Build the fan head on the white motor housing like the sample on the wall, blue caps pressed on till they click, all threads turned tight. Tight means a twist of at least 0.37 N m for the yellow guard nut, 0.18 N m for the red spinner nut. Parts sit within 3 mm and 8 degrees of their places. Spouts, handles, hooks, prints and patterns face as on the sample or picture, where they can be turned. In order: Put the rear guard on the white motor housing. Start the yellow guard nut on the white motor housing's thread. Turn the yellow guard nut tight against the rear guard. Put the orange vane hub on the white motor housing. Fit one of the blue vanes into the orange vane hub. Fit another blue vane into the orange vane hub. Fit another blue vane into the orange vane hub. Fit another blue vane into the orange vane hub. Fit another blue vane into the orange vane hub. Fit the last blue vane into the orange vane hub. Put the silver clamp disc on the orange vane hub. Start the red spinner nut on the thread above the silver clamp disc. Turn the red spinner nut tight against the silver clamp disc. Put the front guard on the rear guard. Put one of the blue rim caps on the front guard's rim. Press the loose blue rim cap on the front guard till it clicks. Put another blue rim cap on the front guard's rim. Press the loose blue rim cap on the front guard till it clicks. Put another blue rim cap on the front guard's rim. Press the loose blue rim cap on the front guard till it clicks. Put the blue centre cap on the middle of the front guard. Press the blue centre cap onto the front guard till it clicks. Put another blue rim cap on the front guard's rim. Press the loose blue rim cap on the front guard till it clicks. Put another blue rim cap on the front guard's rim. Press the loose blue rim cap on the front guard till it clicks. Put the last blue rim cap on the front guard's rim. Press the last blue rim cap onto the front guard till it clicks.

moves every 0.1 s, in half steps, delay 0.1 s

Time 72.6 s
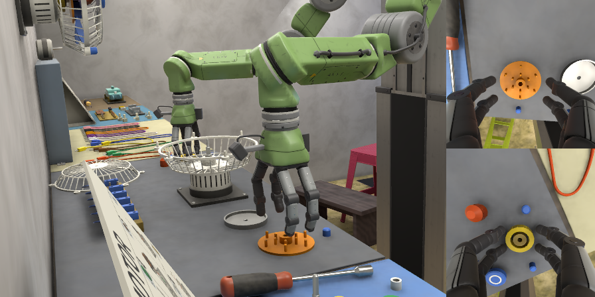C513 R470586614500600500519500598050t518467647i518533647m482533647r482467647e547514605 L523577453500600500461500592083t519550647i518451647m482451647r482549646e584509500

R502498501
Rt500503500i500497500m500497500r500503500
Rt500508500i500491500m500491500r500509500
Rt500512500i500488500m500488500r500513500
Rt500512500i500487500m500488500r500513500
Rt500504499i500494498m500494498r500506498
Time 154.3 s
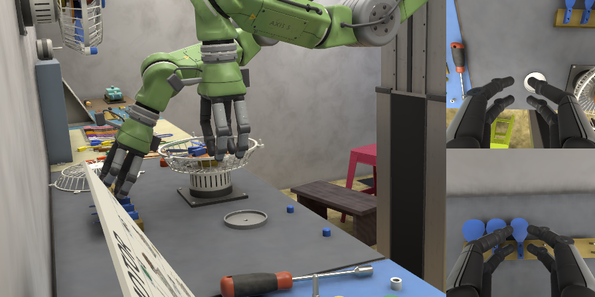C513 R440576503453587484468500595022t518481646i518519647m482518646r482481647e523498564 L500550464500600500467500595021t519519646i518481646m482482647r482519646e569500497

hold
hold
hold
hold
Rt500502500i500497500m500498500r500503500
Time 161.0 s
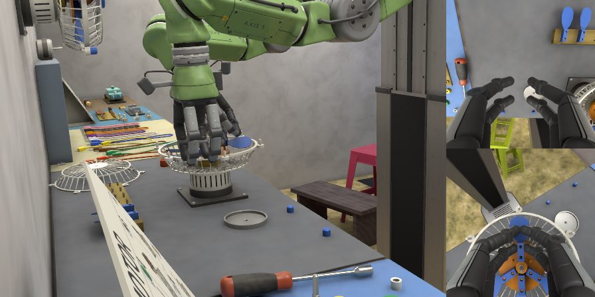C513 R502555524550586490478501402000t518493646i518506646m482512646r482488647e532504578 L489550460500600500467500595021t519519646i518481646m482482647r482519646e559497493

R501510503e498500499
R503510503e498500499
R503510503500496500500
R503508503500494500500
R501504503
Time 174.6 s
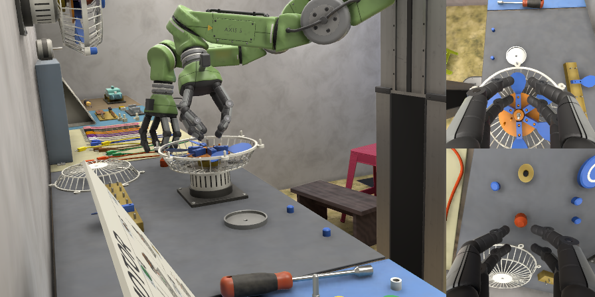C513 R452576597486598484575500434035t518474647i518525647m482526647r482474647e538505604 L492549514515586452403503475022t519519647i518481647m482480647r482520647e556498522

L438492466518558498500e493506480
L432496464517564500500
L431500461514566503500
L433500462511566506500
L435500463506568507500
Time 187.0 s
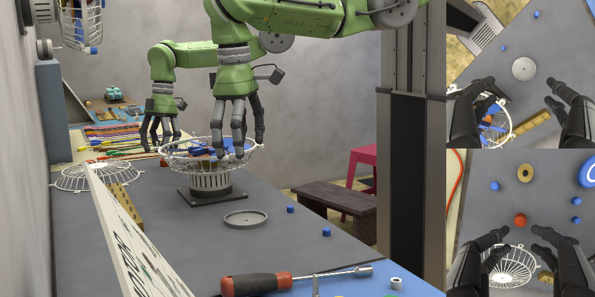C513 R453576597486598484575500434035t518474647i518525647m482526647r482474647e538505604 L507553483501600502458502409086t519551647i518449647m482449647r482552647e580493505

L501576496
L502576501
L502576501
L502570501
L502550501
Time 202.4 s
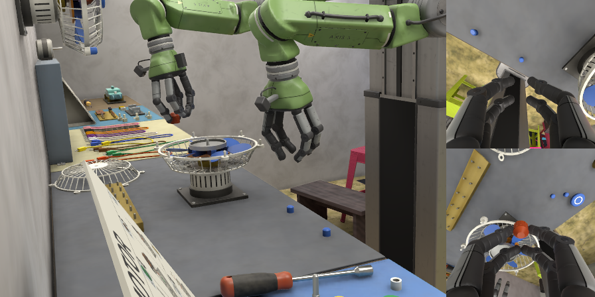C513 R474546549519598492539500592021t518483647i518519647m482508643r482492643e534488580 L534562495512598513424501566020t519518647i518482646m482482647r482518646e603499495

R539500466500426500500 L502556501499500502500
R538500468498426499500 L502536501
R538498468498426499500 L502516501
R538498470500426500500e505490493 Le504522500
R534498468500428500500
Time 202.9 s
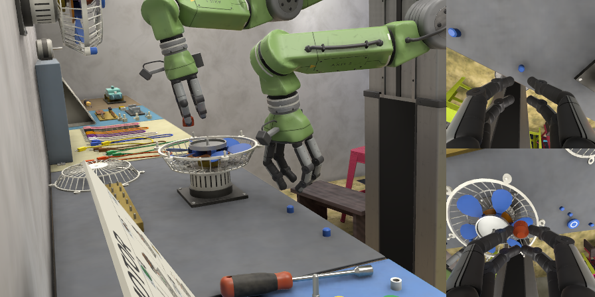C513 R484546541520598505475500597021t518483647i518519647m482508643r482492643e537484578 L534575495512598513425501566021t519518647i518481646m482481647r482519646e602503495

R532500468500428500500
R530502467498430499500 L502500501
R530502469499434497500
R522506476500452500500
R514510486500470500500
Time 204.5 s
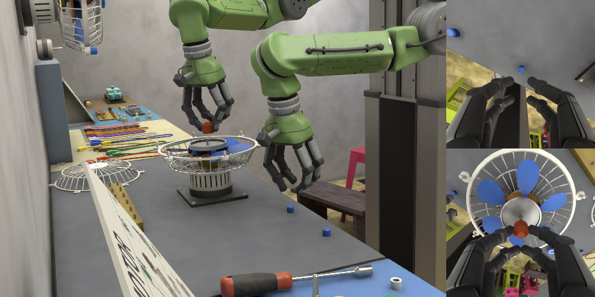C513 R493549531511598518415500552021t518483647i518519647m482508643r482492643e540485575 L533576495512598513425500566021t519518647i518481646m482481647r482519646e602506495

hold
R501504498
R497510492
R497516492
R500518496
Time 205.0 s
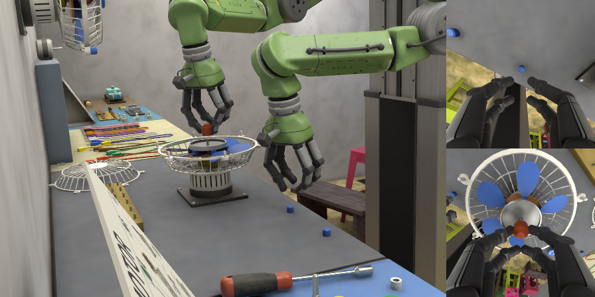C513 R492550530511598518415500552021t518483647i518519647m482508643r482492643e540486574 L534576495512598513425500566021t519518647i518481646m482481647r482519646e602506495

R500518500
R502516501
R501512503
R502504501
hold
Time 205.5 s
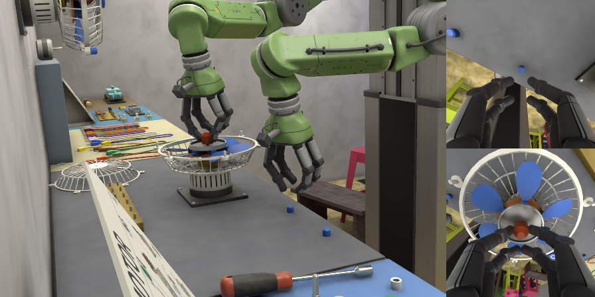C513 R492554530511598518415500552020t518483647i518519647m482508643r482492643e539488574 L534576495512598513425500566021t519518647i518481646m482481647r482519646e602506495

Rt500507497i500488496m500502500r500499500
Rt500503499i500493498m500506502r500494502
R504498501500512500500t500504499i500492498m500505502r500495502
R504498500500530500500t500505498i500491497m500502501r500497501
R506500496500562500500t500507498i500489497m500499500r500501500
R507500492499592502500i500488496m500497499r500503499
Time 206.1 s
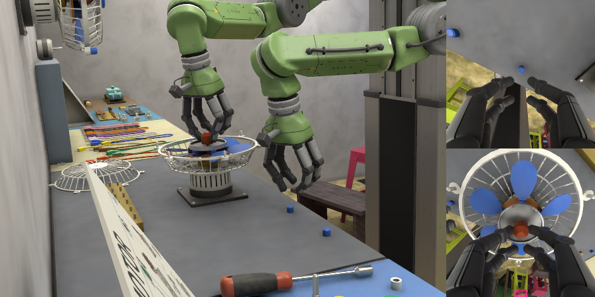C513 R493554529513598516423500563021t518482647i518519647m482512644r482488645e539489574 L533576495512598513425500566021t519518647i518481646m482481647r482519646e602506495

R506500490500612500500t500508497i500487495m500496498r500504498
R504500489500620500500t500509497i500485495m500495498r500505498
R501498487500620500500t500510496i500484494m500495498r500505498
R498498488500620500500t500511496i500483494m500496498r500505498
R495500490500620500500i500482493m500496498
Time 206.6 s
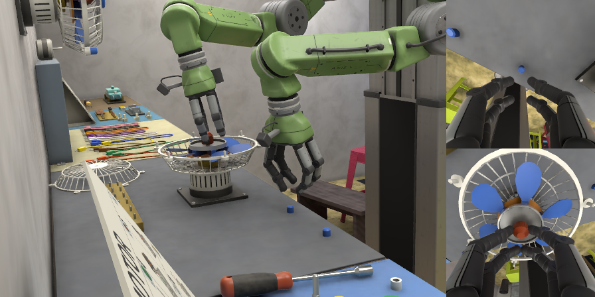C513 R493554526520598498512500599020t518483647i518519647m482507643r482493643e539496576 L534576495512598513425500566021t519518647i518481646m482481647r482519646e602506495

R493500491500620500500
R492498493500622500500i500483494m500497499
R490498494500622500500
R488500497500622500500t500510496i500485494m500499499r500502499
R487500501500620500500i500485495m500499500r500501500
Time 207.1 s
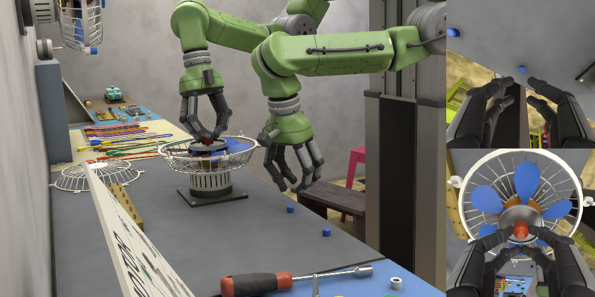C513 R491554523508598481592500538020t518483647i518519647m482507642r482494642e545505581 L534576495512598513425500566021t519518647i518481646m482481647r482519646e602506495

R488500504500620500500t500509497i500486495
R489498506500620500500t500508497m500499500
R490498509500622500500
R492500510500622500500r500500499
R493500512500620500500t501507497i500487495m500501500r500499500
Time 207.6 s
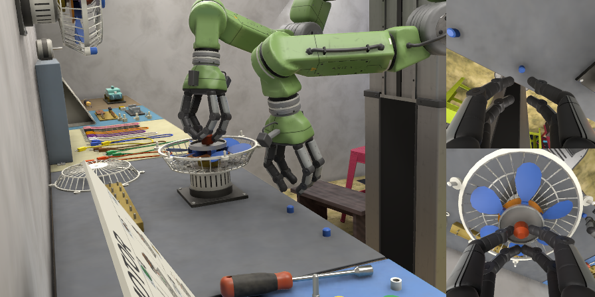C513 R487554524487598484578500438020t518483647i518519647m482507643r482493643e550510585 L534576495512598513425500566021t519518647i518481646m482481647r482519646e602506495

R496500516500620500500
R499500514500620500500
R500500515500622500500t500508497i500483494m500498499r500503499
R505498515500622500500t500510496i500481493m500495498r500505498
R507498514500620500500t500511496i500480493m500494498r500506498
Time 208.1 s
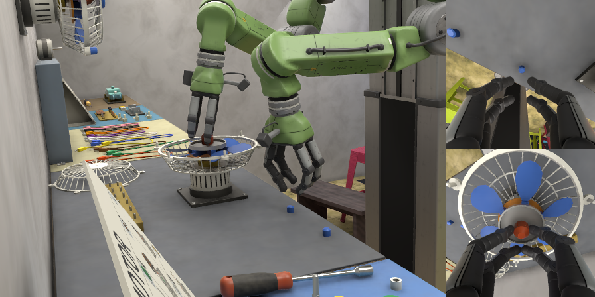C513 R486555528479598503483500401020t519484646i518520647m482508643r482493643e549512583 L534576495512598513425500566021t519518647i518481646m482481647r482519646e602506495

R510500513501620498500i500480492
R511498511501620498500t500510496i500481493m500496498r500504498
R512498507500620500500t500509497i500482494m500497499r500502499
R513498505500620500500t500508497i500484494m500499499r500501499
R511498504500590500500i500485495
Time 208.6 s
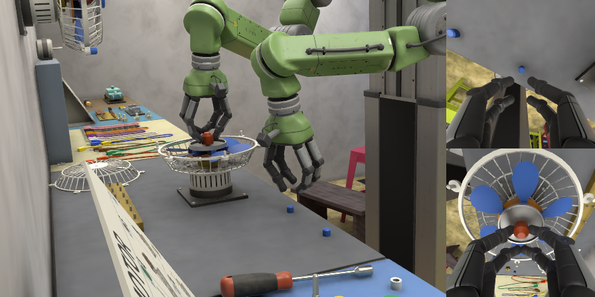C513 R489555530493598520406500467020t519484647i518519647m482507642r482494642e543511576 L533576495512598513425500566021t519518647i518481646m482481647r482519646e602506495

R507500503500544500500t500508497i500486495m500501500r500501500
Rr500500501
Rt500507498i500487496m500501501r500499501
Rt500504499i500491498m500504502r500496502
R501498503500498500500t500502499i500496499m500502501r500498500
R501500503500494500500t500500499i500499500m500499499r500501499
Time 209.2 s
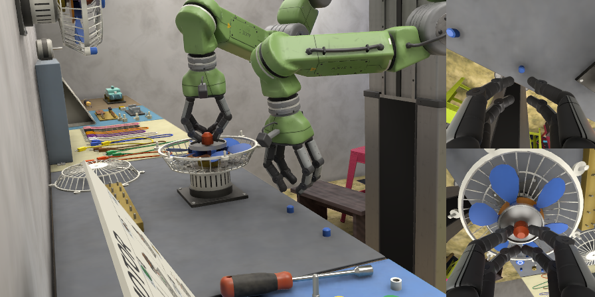C513 R490555530499598521400500497020t519483647i518519647m482509643r482492644e540510574 L534576495512598513425500566021t519518647i518481646m482481647r482519646e602506495

R499500504500464500500t500499500i500501500m500499499r500501499
R493500502500420500500t500499500i500502500m500500499r500500499
R487500499500388500500t500498500m500502500r500498500
R487498495500378500500t500497500i500503499m500504500r500496500
R488498491500378500500t500495500i500505499m500510502r500489502
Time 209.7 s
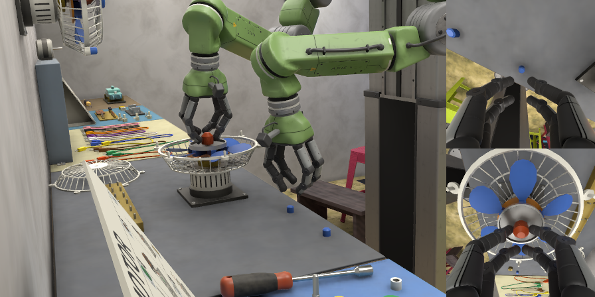C513 R488555530490598518413500451025t519481647i518522647m482509643r482491643e543512576 L534576495512598513425500566021t519518647i518481646m482481647r482519646e602506495

R492498488500378500500i500504500m500511503r500488503
R496500488500378500500i500501500m500510503r500489503
R499500487500380500500m500507502r500493502e521494528
R503500488500380500500r500496501
R505498487500378500500
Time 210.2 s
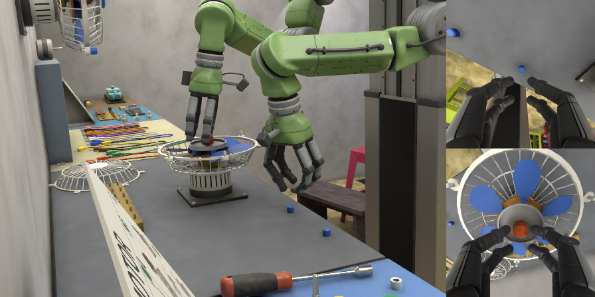C513 R486555527479598500502500400033t519476647i518525647m482522646r482478646e548513583 L534576495512598513425500566021t519518647i518481646m482481647r482519646e602506495

R509498488500378500500
R511498489500378500500
R512500492500378500500
R515500495500378500500
R515500500500378500500
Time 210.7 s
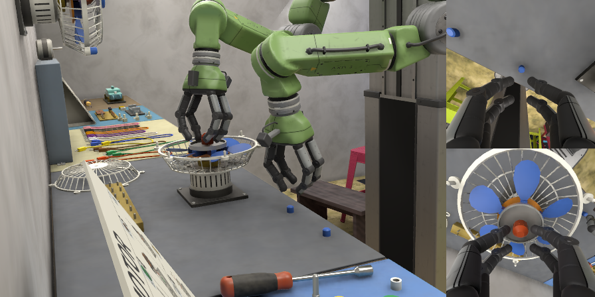C513 R488555523490598482589500454033t519476647i518525647m482523646r482477646e550511585 L534576495512598513425500566021t519518647i518481646m482481647r482519646e602506495

R516498502500378500500
R516498504500376500500
R515498506500378500500
R512500509500378500500
R510500513500376500500
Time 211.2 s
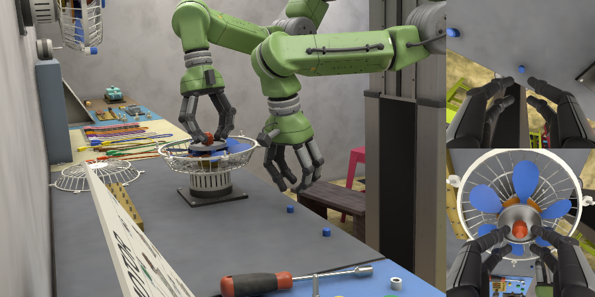C513 R492555523512598483582500557033t519476647i518525647m482524646r482477646e545506581 L534576495512598513425500566021t519518647i518481646m482481647r482519646e602506495

R507498514500376500500
R505498515500378500500
R502498516500378500500
R500500517500378500500
R497500514500376500500
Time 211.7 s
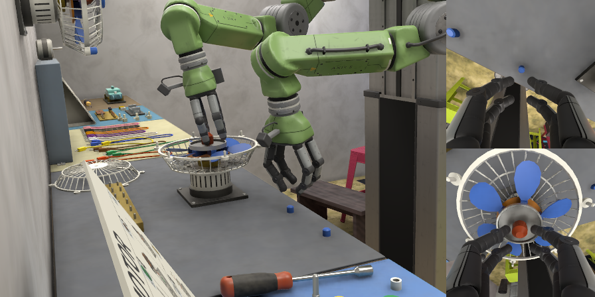C513 R494555527520598502489500599033t519476647i518525647m482524646r482476646e539497576 L534576495512598513425500566021t519518647i518481646m482481647r482519646e602506495

R493498512500376500500
R491498512500378500500
R490500509500380500500
R491500505500408500500
R497498503500454500500
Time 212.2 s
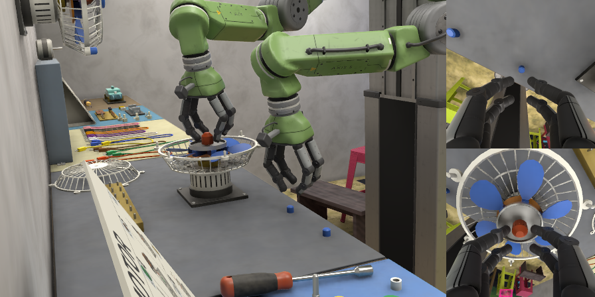C513 R491555531508598519407500537033t519476647i518525647m482524646r482476646e540491574 L534576495512598513425500566021t519518647i518481646m482481647r482519646e602506495

R499498502
hold
Rt499501500
Rt499506500i500495500m500496500r500504500
R500498500500504500500
R500498500500508500500t500506500i500495500m500496500r500504500
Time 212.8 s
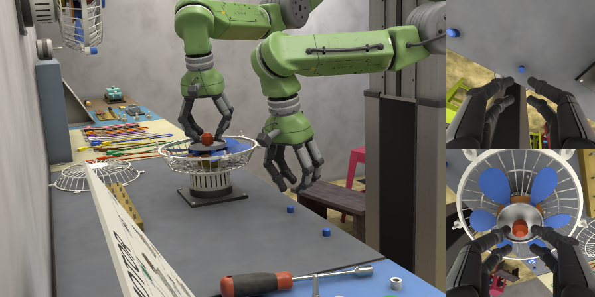C513 R491555531504598521402500518031t518477647i518524647m482523646r482477646e541490575 L534576495512598513425500566021t519518647i518481646m482481647r482519646e602506495

R502500501500514500500t500501499i500495500m500496500r500504500
R504500500500544500500t500501499i500495500m500496500r500504500
R510500497499584502500t500504498i500498499m500498499r500502499
R511500494499612502500t500510497i500491496m500492497r500508497
R512500492500620500500t501516495i500484493m500486494r500515494
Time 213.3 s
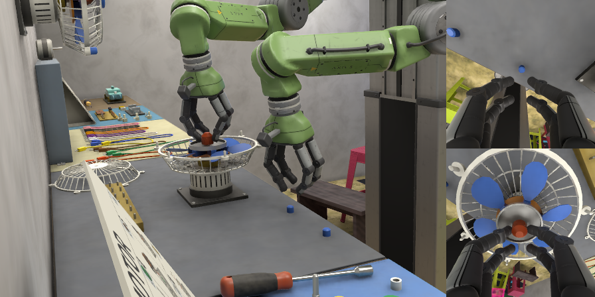C513 R492555530510598519412500548022t518480647i518518647m482517646r482483646e539491574 L534576495512598513425500566021t519518647i518481646m482481647r482519646e602506495

R508498490500622500500t501516494i500482492m500484493r500516493
R504498489500622500500t501516494i500482493m500489495r500512495
R501498487500624500500m500494498r500506498e510528517
R498498488499624502500t500515494
R495498490499622502500
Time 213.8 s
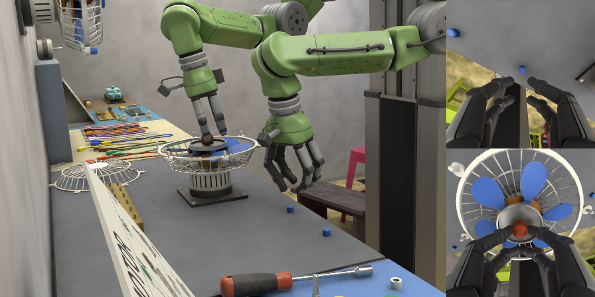C513 R494555527521598500500500600019t519482646i518517646m482506641r482494642e540498576 L534576495512598513425500566021t519518647i518481646m482481647r482519646e602506495

R493498491500622500500
R490498492500622500500
R489498496500622500500
R488498497499624502500
R487498499499624502500t500514495i500483493m500496498r500504498
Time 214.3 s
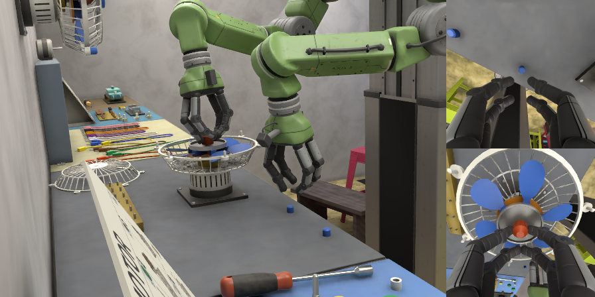C513 R492555523510598482588499548019t518482646i518517646m482506642r482494642e545507581 L534576495512598513425500566021t519518647i518481646m482481647r482519646e602506495

R488498504500622500500
R487498506500622500500
R488498508500622500500
R491498512502624501500t501513495i500484494m500497499r500503499
R493500512500622500500t501512495i500485494r500502499
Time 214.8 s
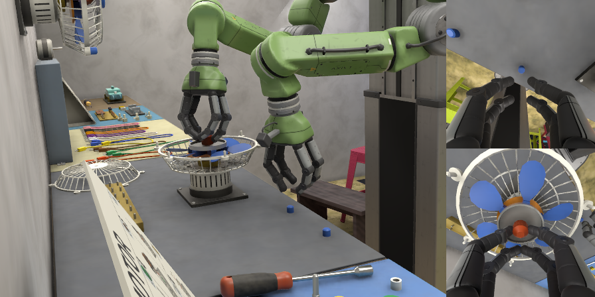C513 R488555523489598482583500445019t518483647i518518646m482506642r482494642e550512585 L533576495512598513425500566021t519518647i518481646m482481647r482519646e602506495

R495498513500622500500m500498499
R499498514500622500500t500511496i500486495m500499499r500501499
R500498515500622500500e485494479
R505498515500622500500
R507498514500622500500i500484494m500498499r500502499
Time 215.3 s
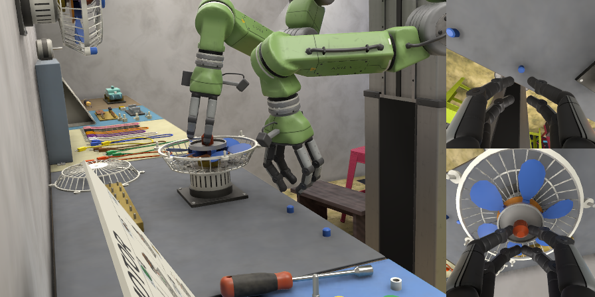C513 R486555527479598502491500400020t518483647i518518646m482507642r482493642e548513582 L534576495512598513425500566021t519518647i518481646m482481647r482519646e602506495

R508498512500622500500
R511500511500622500500
R512498509500622500500
R513498505500622500500
R510498502500592500500
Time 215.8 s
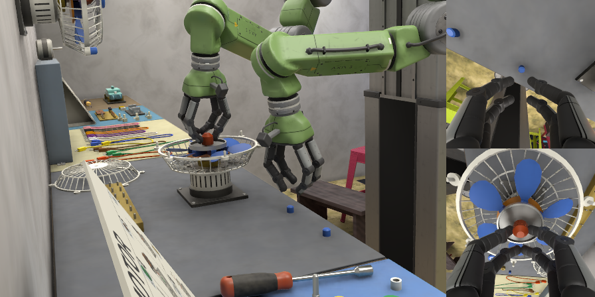C513 R488555531492598519408500461019t518483647i518518646m482507642r482493642e542512575 L534576495512598513425500566021t519518647i518481646m482481647r482519646e602506495

R506498502500546500500
hold
hold
Ri501486495
R499498502500494500500t500506498i500493498m500499500r500501500
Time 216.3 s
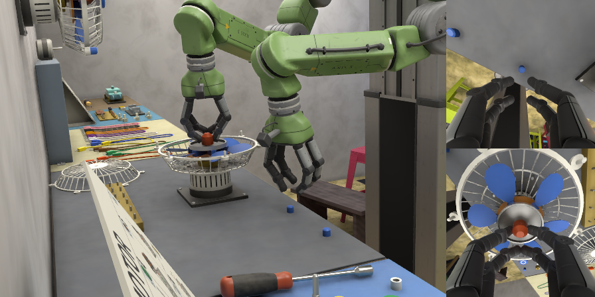C513 R490555531500598521400500502019t518482647i518518646m482507642r482493642e540510573 L534576495512598513425500566021t519518647i518481646m482481647r482519646e602506495

R497498501500484500500t500499500i500500501m500501500r500499500
R494500500500446500500i500501500
R490500498498406499500t500499500i500502500m500502500r500498500
R489500496498382499500t500499499i500502499m500503500r500497500
R490500492499376502500t500497499i500504499m500504500r500496500
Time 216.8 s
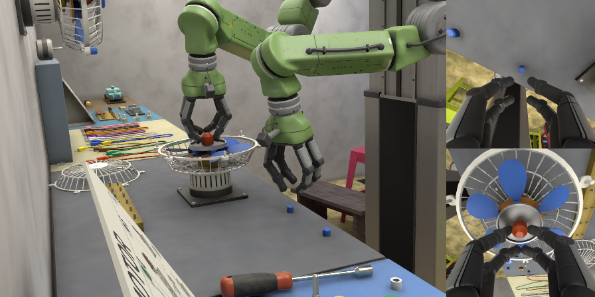C513 R488555530493598520405500467023t518480647i518519647m482508642r482492642e541511575 L534576495512598513425500566021t519518647i518481646m482481647r482519646e602506495

R494500489499376502500t500495499i500505500m500510502r500490502e525500529
R495498490500378500500t500496500i500504500m500511503r500489503
R498498488500378500500t500498501m500510504r500489504
R501500487500378500500t500500501m500507503
R503500486500378500500t500501500r500495502
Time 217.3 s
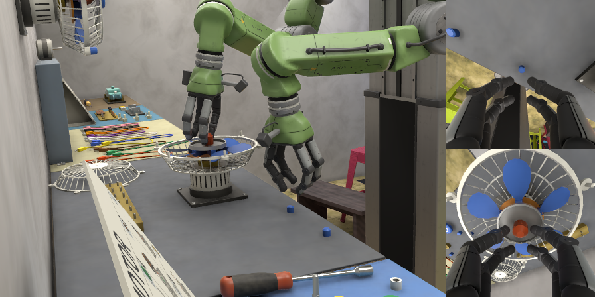C513 R486555527480598503485500401033t518475647i518524646m482519645r482481645e548512582 L534576495512598513425500566021t519518647i518481646m482481647r482519646e602506495

R507498488500378500500m500503501
R511498489500376500500
R512500492500378500500r500499500
R513500494500378500500
R516500498500376500500
